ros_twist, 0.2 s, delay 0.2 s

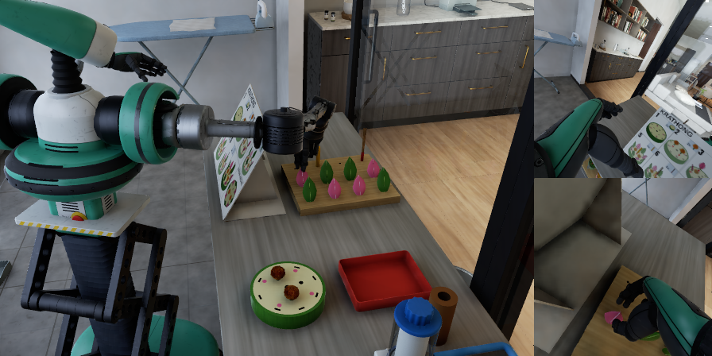R 387 -512 85, -39 3 -92, 86 38 -35, 26, tips 15 26 125, 24 66 126, 6 68 125, -10 40 66, -22 39 60. L 502 9 325, -12 -85 -51, -99 13 2, 96, tips 15 12 123, 21 -106 124, 4 -106 125, -13 -107 122, -28 -104 102. Base. Camera -886 -696 867, 82 19 -54, 21 -98 -3

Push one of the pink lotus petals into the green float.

right_twist: {linear: {x: -0.019, y: -0.005, z: -0.044}, angular: {x: 0.00, y: 0.00, z: 0.00}}
right_gripper: {position: 0.011}
right_thumb: {thumb_x: 0.000, thumb_y: 0.015, thumb_z: 0.000}
right_index: {index_x: 0.000, index_y: -0.018, index_z: 0.001}
right_middle: {middle_x: 0.000, middle_y: -0.013, middle_z: 0.000}
right_ring: {ring_x: 0.000, ring_y: 0.000, ring_z: 0.000}
right_little: {little_x: 0.000, little_y: 0.000, little_z: 0.000}
left_twist: {linear: {x: 0.000, y: 0.000, z: 0.000}, angular: {x: 0.00, y: 0.00, z: 0.00}}
left_gripper: {position: 0.096}
left_thumb: {thumb_x: 0.000, thumb_y: 0.000, thumb_z: 0.000}
left_index: {index_x: 0.000, index_y: 0.000, index_z: 0.000}
left_middle: {middle_x: 0.000, middle_y: 0.000, middle_z: 0.000}
left_ring: {ring_x: 0.000, ring_y: 0.000, ring_z: 0.000}
left_little: {little_x: 0.000, little_y: 0.000, little_z: 0.000}
cmd_vel: {linear: {x: 0.000, y: 0.000}, angular: {z: 0.00}}
